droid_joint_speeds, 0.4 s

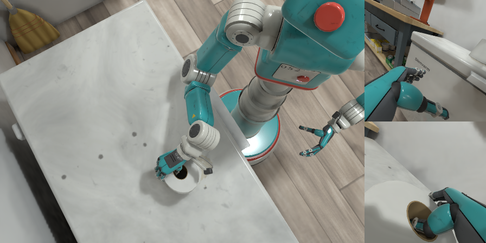R joints 15 23 -10 113 -18 -82 64, 390 -246 927, 38 -11 -92, 60 -73 33, 24, tips 11 7 82, 14 41 83, 5 40 83, -8 38 80, -18 34 72. L joints -34 46 -24 105 13 19 91, 182 108 817, 20 -93 -31, -96 -25 14, 63, tips 10 8 81, 14 -69 82, 3 -70 83, -8 -70 80, -19 -69 68. Torso joints 392. Camera 448 -182 1865, -22 -6 -97, -25 97 -1

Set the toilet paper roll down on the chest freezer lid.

[0.06, 0.26, 0.28, 0.07, 0.28, -0.16, -0.09, 0.88, -0.003, -0.001, 0.001, 0.000, 0.000, 0.000, 0.001, -0.001, -0.003, 0.000, 0.000, 0.000, 0.000, 0.000, 0.000, 0.00, 0.00, -0.01, -0.02, 0.00, 0.02, 0.00, 0.00, 0.000, 0.000, 0.000, 0.000, 0.000, 0.000, 0.000, 0.000, 0.000, 0.000, 0.000, 0.000, 0.000, 0.000, 0.000, 0.002]
